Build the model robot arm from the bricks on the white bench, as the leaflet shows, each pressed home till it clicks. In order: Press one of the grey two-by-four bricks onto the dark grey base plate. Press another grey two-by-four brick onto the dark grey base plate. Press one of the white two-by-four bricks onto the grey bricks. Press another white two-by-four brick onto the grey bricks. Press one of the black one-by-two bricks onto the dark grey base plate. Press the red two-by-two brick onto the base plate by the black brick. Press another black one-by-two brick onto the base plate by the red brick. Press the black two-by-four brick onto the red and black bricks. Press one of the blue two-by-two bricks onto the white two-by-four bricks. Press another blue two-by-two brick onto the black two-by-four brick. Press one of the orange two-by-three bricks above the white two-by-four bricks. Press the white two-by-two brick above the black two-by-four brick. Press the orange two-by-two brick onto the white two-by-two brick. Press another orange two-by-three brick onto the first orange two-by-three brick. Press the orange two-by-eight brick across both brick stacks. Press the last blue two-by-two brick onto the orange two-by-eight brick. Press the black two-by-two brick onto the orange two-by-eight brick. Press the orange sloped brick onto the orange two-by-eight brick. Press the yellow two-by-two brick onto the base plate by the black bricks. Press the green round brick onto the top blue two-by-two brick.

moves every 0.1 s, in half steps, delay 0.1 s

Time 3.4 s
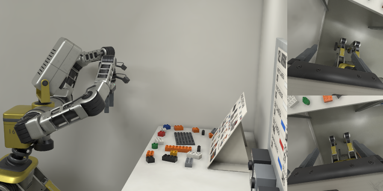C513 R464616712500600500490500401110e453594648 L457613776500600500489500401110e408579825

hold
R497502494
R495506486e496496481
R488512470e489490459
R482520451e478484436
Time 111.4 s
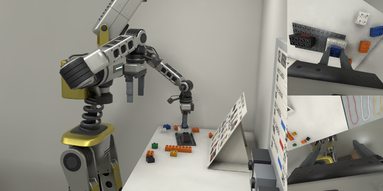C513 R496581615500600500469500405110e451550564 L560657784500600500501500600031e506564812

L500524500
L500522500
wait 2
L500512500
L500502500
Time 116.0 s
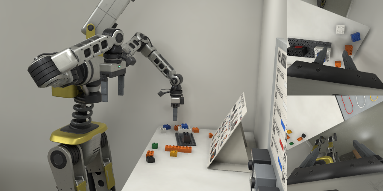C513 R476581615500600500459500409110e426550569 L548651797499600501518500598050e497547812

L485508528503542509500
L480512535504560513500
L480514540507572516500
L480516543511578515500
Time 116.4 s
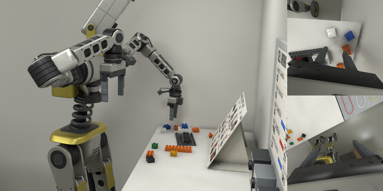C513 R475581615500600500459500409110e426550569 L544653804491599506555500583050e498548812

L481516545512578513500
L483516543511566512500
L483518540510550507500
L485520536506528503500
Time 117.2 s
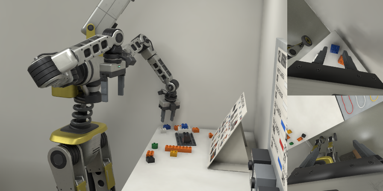C513 R475581615500600500459500409110e426550569 L539661818490598520590500544050e500550812

hold
hold
hold
L500514500
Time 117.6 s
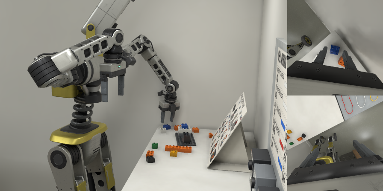C513 R475581615500600500459500409110e426550569 L538661818490598520590500544050e500550812

L500526500
L499530499
L499524499
L500516500
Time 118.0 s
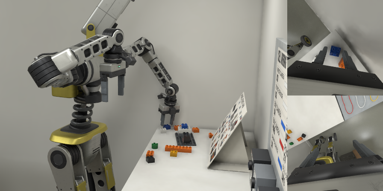C513 R476581615500600500459500409110e426550569 L538667817490598520590500544050e502554812

L500510500
L500506500
hold
hold
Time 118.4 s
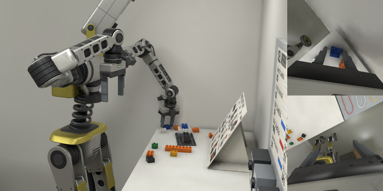C513 R475581615500600500459500409110e426550569 L538668817490598520590500544050e502555811

L500500500501502501470
hold
L501500499500500500500
hold
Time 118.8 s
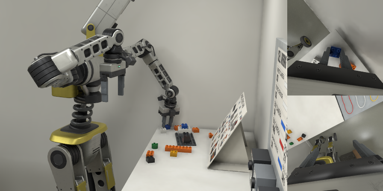C513 R475581615500600500459500409110e426550569 L538668817490597520590500544031e502556811

hold
hold
L500488500
L502476496
L506458483500502500500
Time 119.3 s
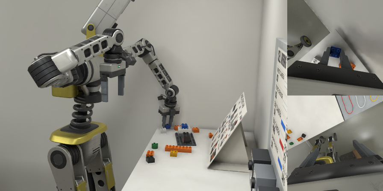C513 R476581615500600500459500409110e426550569 L539666817490597520590500544031e501554812

L513446464500506500500
L524440434500512500500
L532442411501518501500
L536450395501524501500
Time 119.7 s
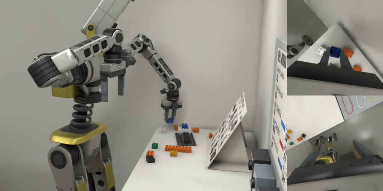C513 R475581615500600500459500409110e426550569 L544652801492597522594500533031e500549811

L539460387500530500500
L543470381500532500500
L544478380501530501500
L542490384501528501500
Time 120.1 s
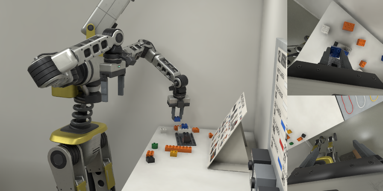C513 R475581615500600500459500409110e426550569 L552646779497597524599500514031e506561810

L538504391500524500500
L530518409500518500500e548588458
L524528432501512499500e540564460
L516534458
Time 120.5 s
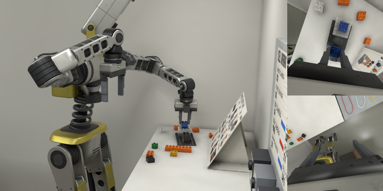C513 R476581615500600500459500409110e426550569 L559649760500597525600500500031e515580802

L506538478
L503530492
L500518497
L500508500
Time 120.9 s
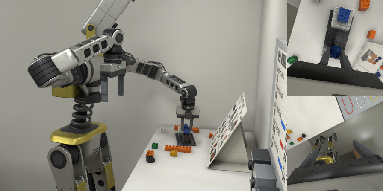C513 R476581615500600500459500409110e426550569 L560655757501597525600499500031e517585800

hold
hold
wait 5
L500502500499500501500
L500504500
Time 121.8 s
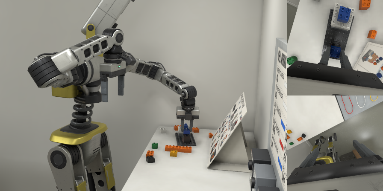C513 R475581615500600500459500409110e426550569 L560655757500597524600500500031e517585800

L500506500
L500510500
L500518500
L500524500
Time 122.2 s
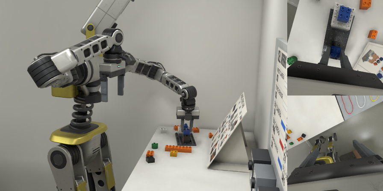C513 R475581615500600500459500409110e426550569 L560655757501597524600500500031e517585800

L500530500
L499528501
hold
hold
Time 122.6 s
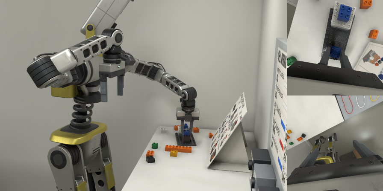C513 R475581615500600500459500409110e426550569 L560657757501597525600500500031e517586799

L500512500
L500502500500500500500
L500500500
L500500500500500500519
hold
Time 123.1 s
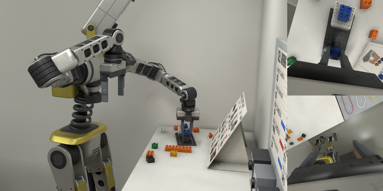C513 R475581615500600500459500409110e426550569 L560657757501597525600500500050e517585799

hold
hold
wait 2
L500490500
L500476503500502500500
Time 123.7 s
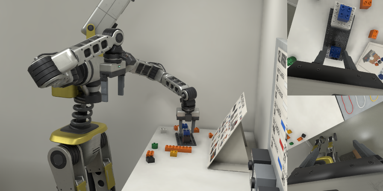C513 R476581615500600500459500409110e426550569 L560656757500597525600500499050e517585799

L499460514500506500500
L497450532503514500500
L496458564504534499500
L494474588506556500500
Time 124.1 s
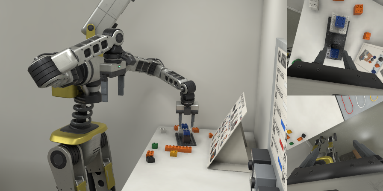C513 R476581615500600500459500409110e426550569 L559647764505596526599499486050e513576805

L495492603507572499500
L496504607510584496500
L498510606509588495500
L496512602509588495500
